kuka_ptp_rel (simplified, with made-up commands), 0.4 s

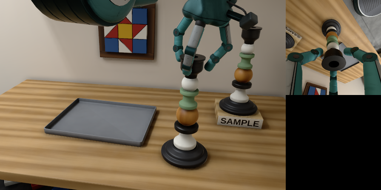R joints 13 54 60 -20 -88 -128, 665 -138 1093, 8 19 -98, -43 89 15, 57, tips 0 -37 153, 32 19 152, -31 18 152. Torso joints 792. Base. Camera 129 -210 1249, 87 30 -40, 33 -94 1

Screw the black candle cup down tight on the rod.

PTP_REL {A1 -0.06, A2 0.18, A3 -0.36, A4 -0.04, A5 0.15, A6 0.11}
GRIP(36.7)
SET_thumb({thumb_x 0.0, thumb_y 11.4, thumb_z 0.8})
SET_index({index_x -9.6, index_y -4.8, index_z 0.7})
SET_middle({middle_x 9.7, middle_y -5.5, middle_z -0.1})
